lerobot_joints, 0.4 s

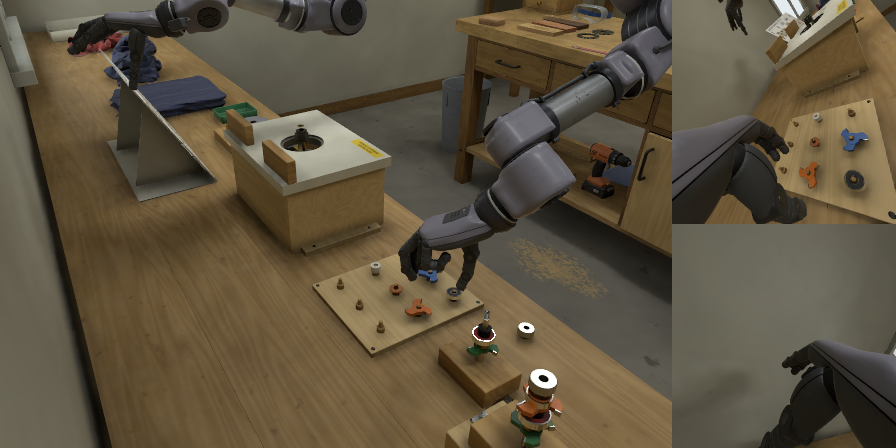R joints 19 -10 93 138 46 -136, 680 -173 1189, 58 -12 -80, 66 -50 56, 96, tips 15 -12 123, 26 105 124, 5 106 125, -16 106 122, -40 102 103. L joints -20 39 95 75 -45 -69, 336 404 941, 13 0 -99, -65 76 -8, 60, tips 15 -9 125, 24 -85 125, 5 -84 125, -11 -40 66, -27 -38 60. Torso joints 716. Base. Camera 795 921 1463, -40 -75 -53, -87 49 -3
{"right_j1.pos": 19.0, "right_j2.pos": -9.6, "right_j3.pos": 93.0, "right_j4.pos": 137.7, "right_j5.pos": 46.2, "right_j6.pos": -135.8, "right_grip.pos": 100, "right_thumb_x.pos": 15.0, "right_thumb_y.pos": -12.1, "right_thumb_z.pos": 123.1, "right_index_x.pos": 25.9, "right_index_y.pos": 105.4, "right_index_z.pos": 124.4, "right_middle_x.pos": 5.0, "right_middle_y.pos": 106.3, "right_middle_z.pos": 125.3, "right_ring_x.pos": -16.1, "right_ring_y.pos": 106.2, "right_ring_z.pos": 121.7, "right_little_x.pos": -39.7, "right_little_y.pos": 102.0, "right_little_z.pos": 103.2, "left_j1.pos": -20.3, "left_j2.pos": 38.6, "left_j3.pos": 94.5, "left_j4.pos": 74.8, "left_j5.pos": -45.1, "left_j6.pos": -68.6, "left_grip.pos": 63, "left_thumb_x.pos": 15.2, "left_thumb_y.pos": -9.2, "left_thumb_z.pos": 124.8, "left_index_x.pos": 24.0, "left_index_y.pos": -85.2, "left_index_z.pos": 125.5, "left_middle_x.pos": 5.0, "left_middle_y.pos": -84.0, "left_middle_z.pos": 125.3, "left_ring_x.pos": -11.3, "left_ring_y.pos": -40.0, "left_ring_z.pos": 65.8, "left_little_x.pos": -27.1, "left_little_y.pos": -37.7, "left_little_z.pos": 59.6, "t1.pos": 716.3, "forward.pos": 0.0, "left.pos": 0.0, "turn_left.pos": 0.0}

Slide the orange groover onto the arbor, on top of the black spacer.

{"right_j1.pos": 19.0, "right_j2.pos": -9.6, "right_j3.pos": 93.0, "right_j4.pos": 137.7, "right_j5.pos": 46.1, "right_j6.pos": -135.8, "right_grip.pos": 100, "right_thumb_x.pos": 15.0, "right_thumb_y.pos": -12.0, "right_thumb_z.pos": 123.1, "right_index_x.pos": 25.9, "right_index_y.pos": 105.4, "right_index_z.pos": 124.4, "right_middle_x.pos": 5.0, "right_middle_y.pos": 106.3, "right_middle_z.pos": 125.3, "right_ring_x.pos": -16.1, "right_ring_y.pos": 106.2, "right_ring_z.pos": 121.8, "right_little_x.pos": -39.7, "right_little_y.pos": 102.0, "right_little_z.pos": 103.2, "left_j1.pos": -18.3, "left_j2.pos": 28.7, "left_j3.pos": 90.6, "left_j4.pos": 65.0, "left_j5.pos": -44.2, "left_j6.pos": -86.7, "left_grip.pos": 63, "left_thumb_x.pos": 15.3, "left_thumb_y.pos": -9.7, "left_thumb_z.pos": 124.8, "left_index_x.pos": 23.9, "left_index_y.pos": -84.8, "left_index_z.pos": 125.5, "left_middle_x.pos": 5.0, "left_middle_y.pos": -83.6, "left_middle_z.pos": 125.3, "left_ring_x.pos": -11.5, "left_ring_y.pos": -40.2, "left_ring_z.pos": 65.8, "left_little_x.pos": -27.3, "left_little_y.pos": -37.6, "left_little_z.pos": 59.8, "t1.pos": 716.4, "forward.pos": 0.0, "left.pos": -0.1, "turn_left.pos": 0.0}
